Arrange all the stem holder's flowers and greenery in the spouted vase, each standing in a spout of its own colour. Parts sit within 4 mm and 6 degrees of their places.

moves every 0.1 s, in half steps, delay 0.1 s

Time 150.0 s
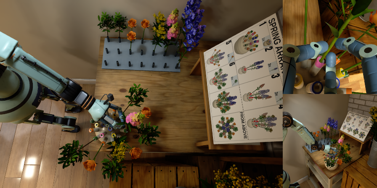C571 R487692282578544455455489411014t500488644i515509647m487510647e390593327

R493496504
R484492509m497502501
R477486516500498500500t500501500
R477484525502496499500t500498502m500499500
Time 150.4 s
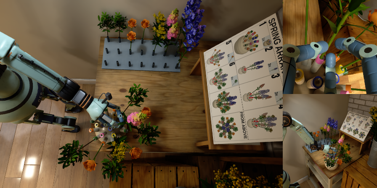C571 R484690284578544455455489411016t500489644i515509647m484511648e387592328

R480486545502490496500t500497502
R486490567502482493500t500496502i500500499m501498499
R494500583502474493500t500497501
R505510593504470492500
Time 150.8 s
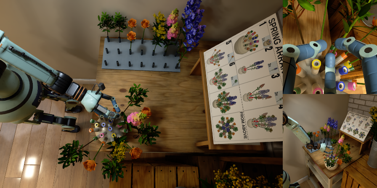C571 R481688298585541466466492406017t500485646i515508647m485509647e382589331

R516520596504468492500t500498501
R523526596504468492500
R532532594505466493500i499500500
R537534591505466493500
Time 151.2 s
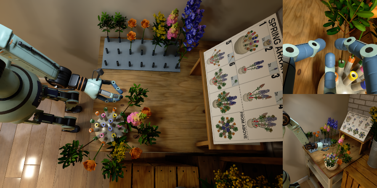C571 R486693319592537488488496401018t500483647i515509646m485509647e389592332

R542532587505466493500
R544532586505464493500
R548530585505464493500
R549530584505466493500
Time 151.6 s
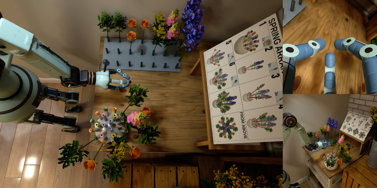C571 R495699339594532512513499401018t500483647i514509646m485509647e401600333

R552528584505464493500
R554528580506464495500
R556528579506464495500
R557530580506464492500
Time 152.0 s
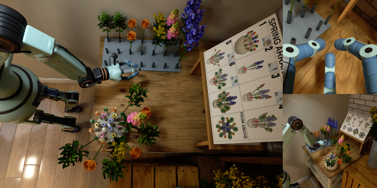C571 R506705358589527537538502408018t500483647i514509646m485509647e413610335

R556530579508464491500
R553530578508464491500
R548530572509466492500
R543530566508470494500
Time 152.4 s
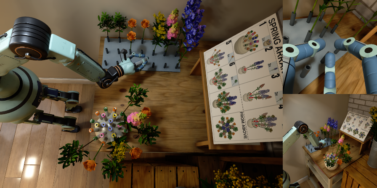C571 R517711375578519560560504420018t500483647i514509646m485509647e424624336

R533522548505480496500
R523514530503490497500
R510506515
R504502505
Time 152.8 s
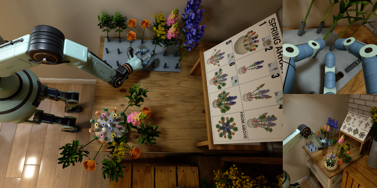C571 R522714383572516568568505427018t500483647i514509646m485509647e429632338

hold
hold
R504500505
R511500509499500498500
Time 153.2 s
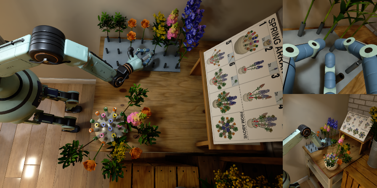C571 R522714383572516568568505427018t500483647i514509646m485509647e429632338

R518502516
R525502523499500498500
R528504527499500498500
R526504525500500497500
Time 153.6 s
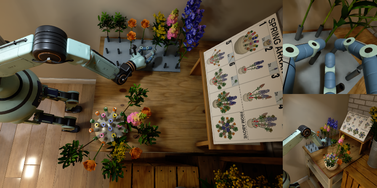C571 R527715388572516568568503427018t500483647i514509646m485509647e430635341

R521502519
R513502512499500498500
hold
hold
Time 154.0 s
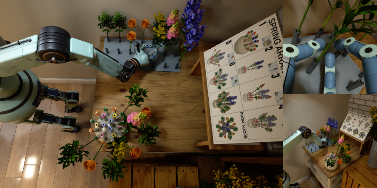C571 R530715391572515568568502427018t500483647i514509646m485509647e431638342

hold
R498500501
R497500505
R497498505
hold
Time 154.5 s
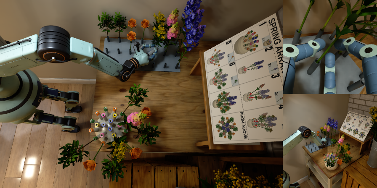C571 R530715392572515568568502427018t500483647i514509646m485509647e431637343

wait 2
Rt500509497i498498500m501499500
Rt500510496
Rt500510496
Rt500510496i498499500
